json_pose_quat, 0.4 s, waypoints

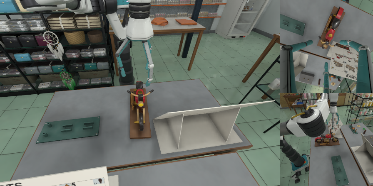R 605 -166 1120, -1 0 -100, 49 87 0, 110, tips 0 -61 199, 53 30 199, -53 31 200. Base. Camera 967 -351 1411, -64 33 -69, 46 89 0
{"arm": {"position": [0.605, -0.166, 1.120], "rotation": [0.003, -0.251, -0.968, 0.001], "gripper": 0.110, "thumb": [0.000, -0.061, 0.199], "index": [0.053, 0.030, 0.199], "middle": [-0.053, 0.031, 0.200]}, "base": [0.000, 0.000, 0.000]}

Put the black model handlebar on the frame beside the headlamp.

{"arm": {"position": [0.605, -0.166, 1.127], "rotation": [0.004, -0.251, -0.968, 0.003], "thumb": [0.000, -0.062, 0.199], "middle": [-0.053, 0.030, 0.199]}, "base": [0.000, 0.000, -0.001]}
